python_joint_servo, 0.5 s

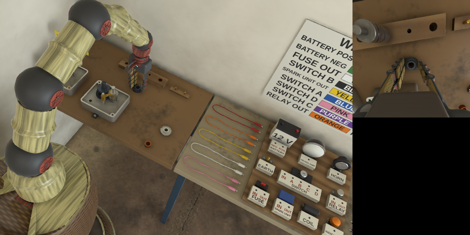R joints -2 25 33 81 0 41 4, 645 20 30, 0 0 -100, -4 -100 0, 43. Torso joints 172. Base. Camera -192 -467 1169, 56 18 -81, 50 -85 16
arm.servo_j([-0.034, 0.430, 0.569, 1.416, -0.006, 0.723, 0.074])
arm.gripper.move(0.043)
torso.move(0.172)
base.move(0.000, 0.000, 0.000)

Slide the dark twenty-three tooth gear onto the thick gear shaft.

arm.servo_j([-0.035, 0.430, 0.569, 1.416, -0.008, 0.723, 0.076])
arm.gripper.move(0.003)
